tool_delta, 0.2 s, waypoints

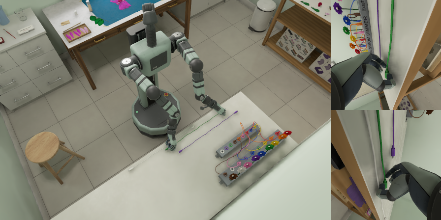R -21 1568 601, -53 76 -38, 57 -1 -82, 12, tips 14 22 90, 14 56 92, 6 36 62, -8 34 56. L 401 1568 899, 53 75 39, -59 -1 81, 12, tips 14 -22 90, 14 -57 91, 5 -37 62, -9 -33 56. Base. Camera 1570, -2 86 50, 100 3 0

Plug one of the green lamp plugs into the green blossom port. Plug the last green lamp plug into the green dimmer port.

R500500501500500500496t501503500i501497500m500500499r500500500 L501500501500500500496t501496500i501503500m500500500r500500500 B500500500
